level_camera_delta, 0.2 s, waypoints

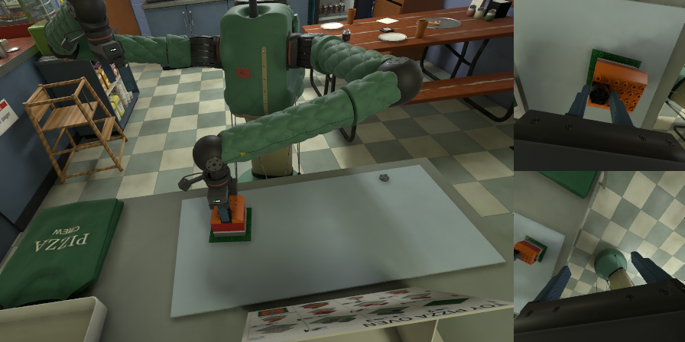R -450 330 818, 0 100 0, -73 0 68, 110. L -136 600 510, 0 100 0, 0 0 100, 36. Base. Camera 715, -5 66 75, 100 8 0

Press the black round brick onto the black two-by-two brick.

R500500500500500500500 L500501500500500500505 B500500500
